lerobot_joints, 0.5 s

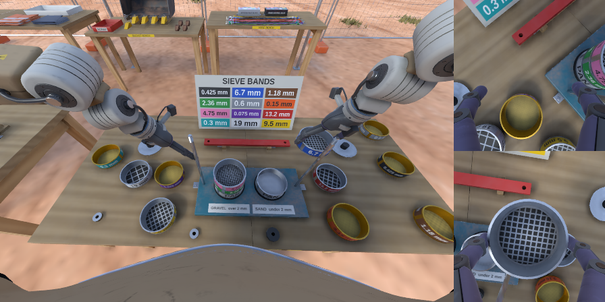R joints 123 42 -114 119 -72 4 -110, 415 -278 183, 27 2 -96, 10 -100 1, 100, tips 0 -61 146, 0 56 147. L joints 108 38 -105 124 -61 -11 -133, 409 163 146, 34 -26 -90, -62 -78 0, 120, tips 0 68 146, 0 -68 147. Torso joints 468. Base. Camera 98 1 545, 59 1 -80, 2 -100 0
{"right_j1.pos": 123.4, "right_j2.pos": 42.2, "right_j3.pos": -114.0, "right_j4.pos": 119.3, "right_j5.pos": -71.9, "right_j6.pos": 4.0, "right_j7.pos": -110.1, "right_grip.pos": 80, "right_thumb_x.pos": 0.0, "right_thumb_y.pos": -60.7, "right_thumb_z.pos": 146.4, "right_index_x.pos": 0.0, "right_index_y.pos": 56.4, "right_index_z.pos": 146.8, "left_j1.pos": 108.4, "left_j2.pos": 37.6, "left_j3.pos": -105.3, "left_j4.pos": 123.9, "left_j5.pos": -61.3, "left_j6.pos": -10.8, "left_j7.pos": -133.4, "left_grip.pos": 95, "left_thumb_x.pos": 0.0, "left_thumb_y.pos": 68.5, "left_thumb_z.pos": 146.5, "left_index_x.pos": 0.0, "left_index_y.pos": -68.4, "left_index_z.pos": 146.8, "t1.pos": 468.4, "forward.pos": 0.0, "left.pos": 0.0, "turn_left.pos": 0.0}

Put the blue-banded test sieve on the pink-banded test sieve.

{"right_j1.pos": 121.6, "right_j2.pos": 24.5, "right_j3.pos": -108.1, "right_j4.pos": 120.6, "right_j5.pos": -68.1, "right_j6.pos": 5.2, "right_j7.pos": -104.4, "right_grip.pos": 68, "right_thumb_x.pos": 0.0, "right_thumb_y.pos": -39.3, "right_thumb_z.pos": 147.4, "right_index_x.pos": 0.0, "right_index_y.pos": 25.7, "right_index_z.pos": 145.8, "left_j1.pos": 99.3, "left_j2.pos": 51.3, "left_j3.pos": -110.6, "left_j4.pos": 130.1, "left_j5.pos": -55.6, "left_j6.pos": -19.7, "left_j7.pos": -147.5, "left_grip.pos": 95, "left_thumb_x.pos": 0.0, "left_thumb_y.pos": 68.5, "left_thumb_z.pos": 146.4, "left_index_x.pos": 0.0, "left_index_y.pos": -69.0, "left_index_z.pos": 146.8, "t1.pos": 467.7, "forward.pos": 0.1, "left.pos": 0.1, "turn_left.pos": 0.0}
